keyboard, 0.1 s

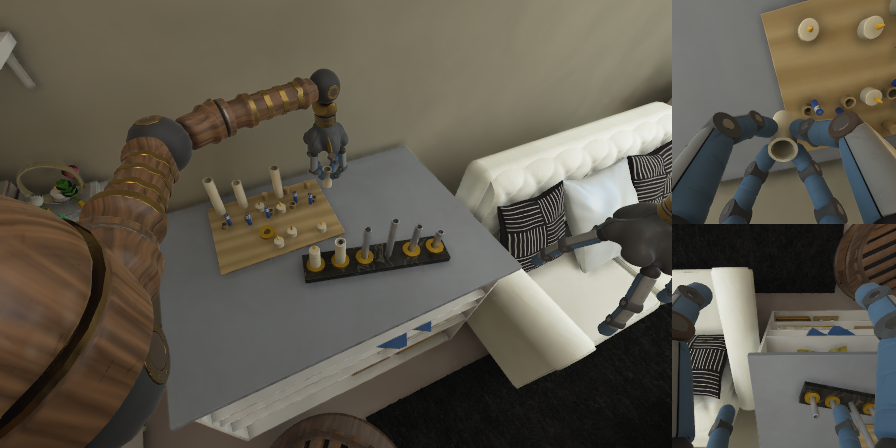R 519 527 302, 1 100 1, -93 1 38, 195, tips 0 -110 179, 109 0 179, 0 109 179, -109 0 179. L -32 654 765, 0 100 0, -58 0 -82, 25, tips 0 22 178, 23 0 178, 0 -22 178, -21 0 178. Base. Head 22 50. Camera 806, 0 77 64, 100 0 0

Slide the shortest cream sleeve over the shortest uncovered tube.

L> d20 r2 s13 x15
